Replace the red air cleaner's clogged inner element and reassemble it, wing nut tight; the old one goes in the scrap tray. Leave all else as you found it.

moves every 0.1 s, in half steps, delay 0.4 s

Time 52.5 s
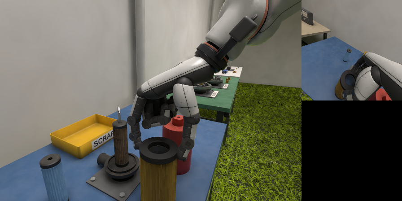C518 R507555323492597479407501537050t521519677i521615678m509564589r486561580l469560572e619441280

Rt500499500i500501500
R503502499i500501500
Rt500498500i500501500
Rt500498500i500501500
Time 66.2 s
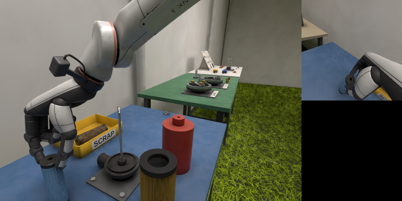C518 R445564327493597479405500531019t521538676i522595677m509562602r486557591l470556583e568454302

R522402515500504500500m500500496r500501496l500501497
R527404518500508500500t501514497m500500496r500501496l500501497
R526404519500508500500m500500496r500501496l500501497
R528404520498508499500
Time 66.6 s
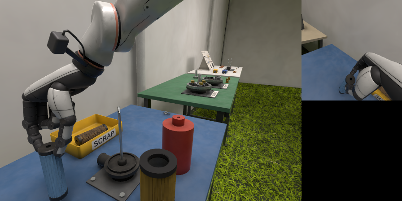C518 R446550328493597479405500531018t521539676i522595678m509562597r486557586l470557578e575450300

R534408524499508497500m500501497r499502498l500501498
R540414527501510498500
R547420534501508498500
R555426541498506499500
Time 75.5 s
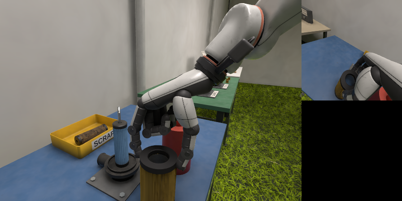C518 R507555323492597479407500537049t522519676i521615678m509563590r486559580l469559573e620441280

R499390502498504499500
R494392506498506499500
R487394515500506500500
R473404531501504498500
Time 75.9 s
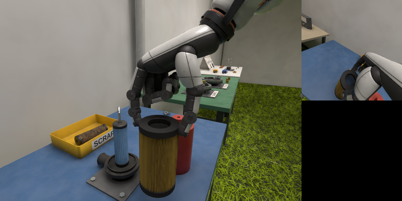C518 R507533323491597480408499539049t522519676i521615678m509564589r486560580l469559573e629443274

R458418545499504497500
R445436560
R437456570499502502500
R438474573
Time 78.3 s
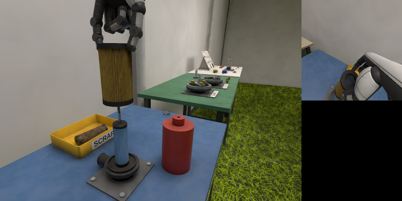C518 R481502354490597480411500546049t522519676i521615678m509564589r486560580l469559573e601442293

R503532499
R503526499
R503530499
R503546499
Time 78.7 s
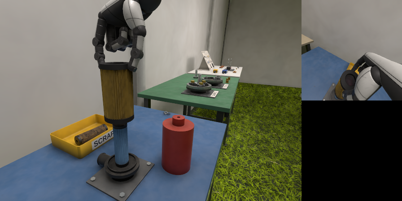C518 R481514354490597480411501546049t522519676i521615678m509564589r486560580l469559573e601442294

R503564499
R503576499
R502578501
R502574501
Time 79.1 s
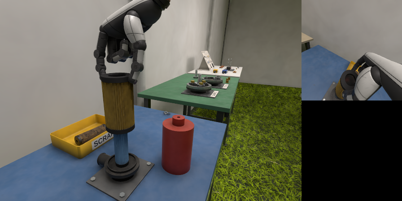C518 R481522354490597480411500546049t522519676i521615678m509564589r486560580l469559573e600442294

R503568499
R503548499
R503532499
R503522499
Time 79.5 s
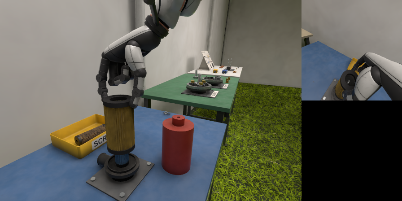C518 R481540354490597480411501546049t522519676i521615678m509564589r486560580l469559573e596443297

R503520499t500514499i501486499r500501499
R503512499t500505500i501495500
R504512498t500499500i500501500r500499500
Rt500498500r500499500
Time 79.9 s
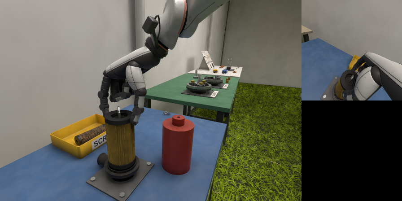C518 R481549354490597480411501546049t522519676i521615678m509564589r486560580l469559573e594444299

Rt500497500i500501500
Rt500497500i500501500
Rt500494500i500505500m500499503r500500502l500499502
Rt500492500i500509500m500499508r500499502l501497504
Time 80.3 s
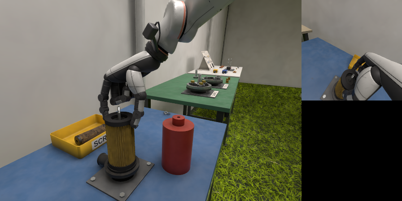C518 R481551354490597480411500546052t522518676i521618678m509564589r486559580l469559573e593444299

Ri500508500m500497510r500498508l501497507
Ri500503500m500499510r500499506l500499505
Ri500498500m500500507r499499504l500500503
Rm500501505r499500503l501500502
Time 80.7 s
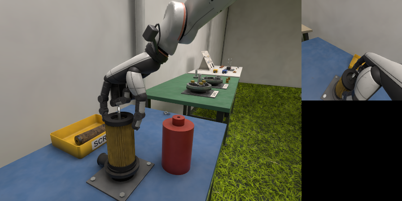C518 R481551354490597480411500546060t522511676i521624678m509563593r486559582l469557575e593444299

Rr500500503l501500502
Rr500500503l501500502
Rm500500501r500500503l500500503
R502498501t500503500i500498500r500500504
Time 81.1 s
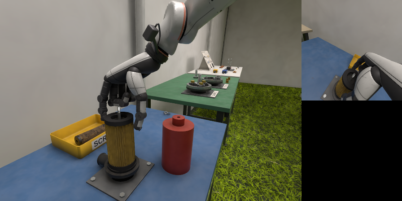C518 R481551354490597480411500546064t521508676i521626678m509562604r486557588l469556580e593444299

R500496504498500499500t500504500r500500502
R499492506495500497500t500509500i501492500m500500497r500500499l501500499
R498492508494500499500t500501500i500499500m499500500r500500501l501500501
R496492507494500499500m500500501r500500501
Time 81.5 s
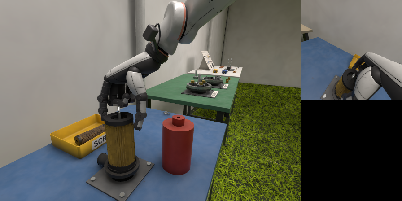C518 R481551354490597480411500546064t521508676i521625678m509562605r486557592l469556584e593444299

R498494503i500502500
R499496502498500499500
R503498499t500499500
Rt500503500i500498500
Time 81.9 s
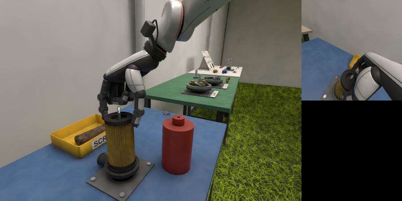C518 R480549355491597476411504546058t521513676i521622678m509562605r486557594l470556585e591445301

Rt500509500i500492500
Rt500501500i500499500
Rt500505500i500495500m500500499r500500499l500500499
Rt500511499i500490499m500500496r500500496l500500496
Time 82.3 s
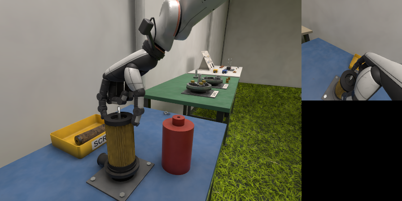C518 R480549355492596475411505546059t521512676i522621678m509562606r486557594l470556585e591445302

Rt501519499i501482499m500499495l501500496
Rm500500495r500500496l501501496
Rt501519498i502482498m500500495r500500496l501501496
Rm500500496r500500496
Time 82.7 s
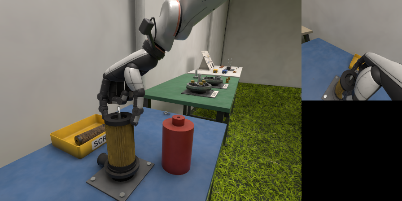C518 R480549355492596475411504546050t521517676i521616678m509562604r486557592l470556583e591445302

Rm500500496r500501496l500501497
Rm500500496r500501496l500501497
Rm500500496r499501496l500501497
R504496498502500501500m500500496r499501496l500501497
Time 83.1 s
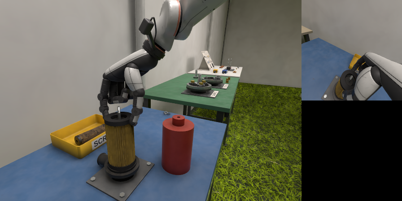C518 R480549355492597475411504546049t522518677i522615678m509562597r486557587l470557578e591445302

R503492495505500503500
R504490493507500504500m500501497r500502498l500501498
R506490494508500502500
R505494496
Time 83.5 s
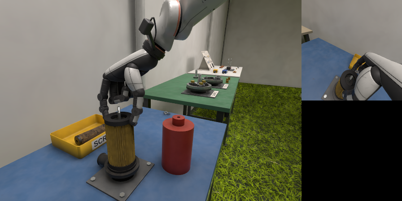C518 R480549355492597475411504546049t522518677i522615678m509562592r486558582l469558574e591445301

R504496498502500501500m500501499r499502499
R503494499
hold
R502496501
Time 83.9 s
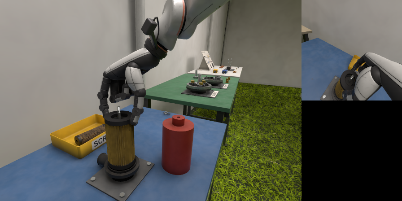C518 R480548354490597480411501546049t522518677i522615678m509563589r486560580l469559572e593444299

hold
hold
R502498501
hold
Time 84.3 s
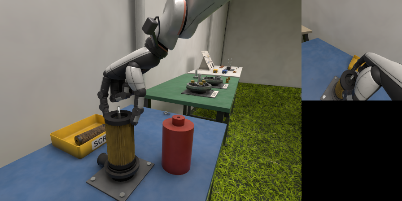C518 R481548354490597480411500546050t522518677i522615678m509564589r485561579l469559572e594444299

hold
hold
R503500499
R503504499
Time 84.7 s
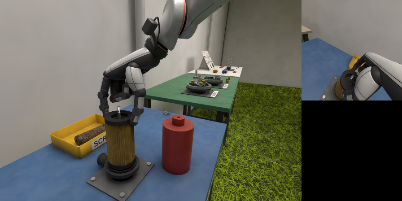C518 R480548355490597480411500546050t522518677i522615678m509564589r485561579l469559572e593444299

R503508499
R501510498t501514499i501487499
R501508498t500505500i500495500
R503502499t500499500i500501500
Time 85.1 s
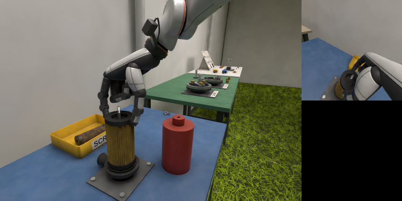C518 R481549354490597480411500546050t522518677i522615678m509564589r485561579l469559572e593444299

Rt500499500i500501500
Rt500498500i500501500
Rt500498500i500502500
Rt500494500i500505500m500499503r500499502l500499502
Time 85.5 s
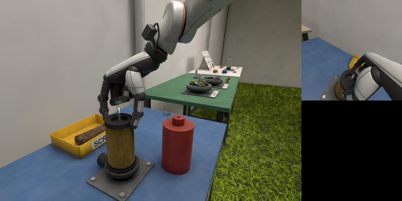C518 R480550354490597480411500546052t522517677i522617678m509564589r485561579l469559572e593444300

Rt500492500i500508500m500499508r500500505
Ri500506500m500497510r500499506l501497507
Ri500502500m500499510r501495507l501499504
R501498498m500500508r501496506l501498507
Rr500499506l501499506
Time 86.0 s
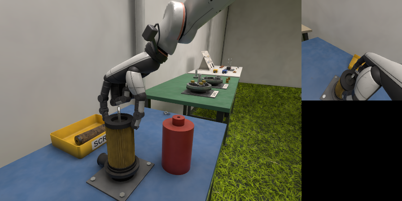C518 R481551354490597480411500546058t522513677i522621678m509563591r485561581l468559573e593444300

Rm500501503r500501505l501498504
Rr500500503l501500502
hold
R504482500l500500501
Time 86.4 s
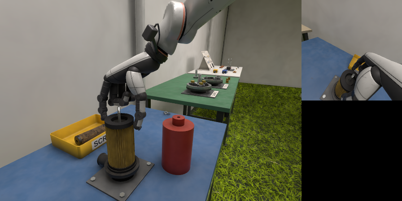C518 R480551354490597480411500546064t522508677i522625678m509561603r486556590l469556581e593444300

R509454501
R531440506500502500500t500505500i500494500
R565452514500506500500t500511500i500489500
R589472521500510500500t500512500i500488500
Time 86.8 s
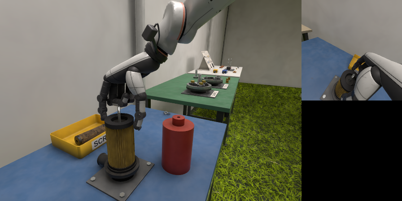C518 R481550354490597480411500546064t522508677i522625678m509562605r486557593l470555584e593444299

R602488524500512500500t500511500i500488500
R604498523498512499500t500510500i500490500
R603500522499512497500t500508500i500495500
R600504523500510496500t500502500i500497500
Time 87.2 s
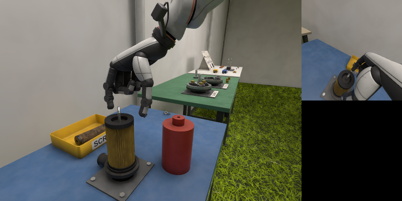C518 R490540357489597481413500549053t522515677i522616678m509562605r486557594l470555584e603442293

R592510520499510497500t500502500
R567520515499508497500t500503499i500495499l501500499
R536530509t499502500i499499500l501500500
R513530505t500505499i500495499m500500499
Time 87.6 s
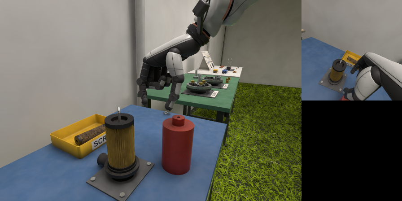C518 R512539362486597482418499557036t522527677i522606678m509562605r486557594l470555584e613441283

R503520502t499500500i500501500m500500501
R500508500t500499500
R501502498
hold
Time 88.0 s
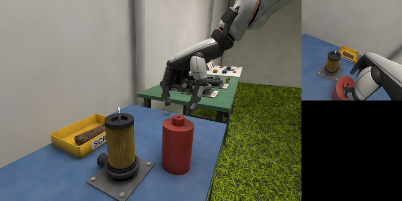C518 R524544364485597482421499561032t522529676i521603678m509562605r486557594l470555584e614441281

hold
hold
R502516501
R503530499t500502500i500499500
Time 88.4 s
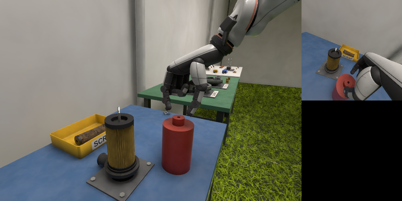C518 R524546365486597482421500561032t521529676i522604678m509562606r486557594l470555584e614441282

R503536499m500500499
R503530499t500508499i500493499m500500497r500501497l500501498
R503518499t500503500i500497500m499500500r499500500l500501500
R500508500t500507501i500493501r500500501l500500501
R500502500t500509501i500491501m500500502r500500502
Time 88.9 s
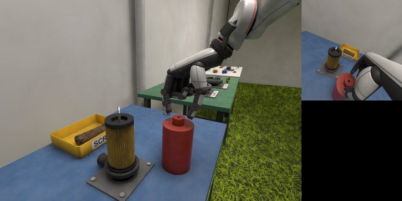C518 R524550365487597482421500561031t522530676i522603678m509562606r486557594l470555584e612441284

Rt500509500i500489500
Rt500507498i500492498m500500499r500500499l500500499
Rt501514495i502485495m500499495r500500496l501500496
R501496498t502522493i503478493
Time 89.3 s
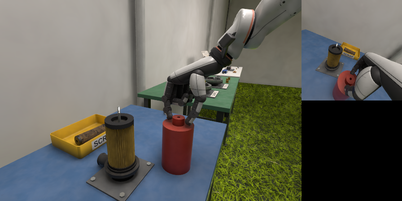C518 R524554365486597482421500561022t522537677i522598678m508562605r486557594l470556584e612441285

R501478498i503480494m500500495r500500496l501501496
R500454500t502522494i503479494m500500495r500500496l501501496
R502426501r500500496
R502404501m500500496r500501496l500501497
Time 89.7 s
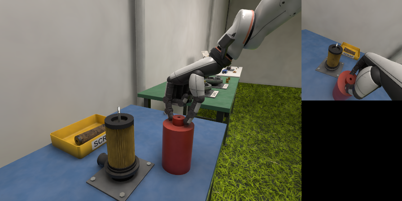C518 R524554365486597482421500561016t522540676i522593678m509561602r486557591l470555582e612441285

R502392501500494500500m500500496r500501496l500501497
R500390500498490499500
R499392502498490499500m500500496r499501496l500501497
R497390501498490499500
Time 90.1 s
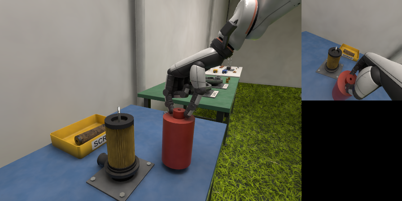C518 R524543364486597482421500561015t522540676i522593678m509561597r486557586l470557578e616441279

R492390498500488500500t501522494m500501497r499502498l500501498
R481396496500488500500
R458408492498490499500m500502499r500502499l500501499
R436420487497492501500
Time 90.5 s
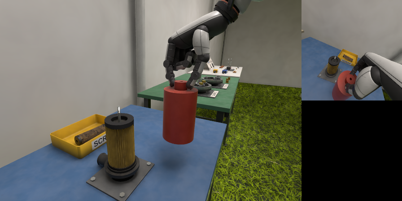C518 R524520365487598482417500556015t522540676i521593678m509562592r486558582l470558574e617442276

R417444480
R407468477499496502500
R399484475
R398494476499498502500
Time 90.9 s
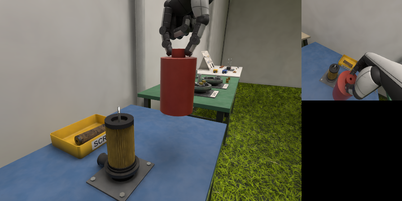C518 R517499363489598481413500549016t522541676i521593678m509563589r486560580l469559572e615441280

R409504478501498503500
R423512481
R445524487
R467534493500500504500
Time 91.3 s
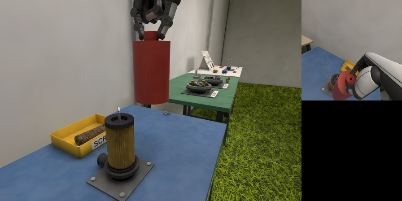C518 R497493358491598480412501547016t522541676i521593678m509564589r486560580l469560572e607441289

R486534497
R498526499
R504512500
hold
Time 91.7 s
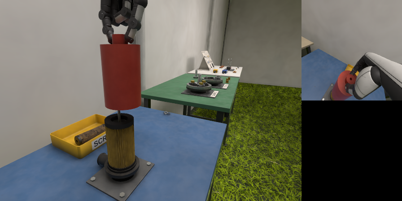C518 R482498355491598480411501546016t522541676i521593678m509564589r486560580l469560572e601442294

hold
hold
R503510499
R504526498
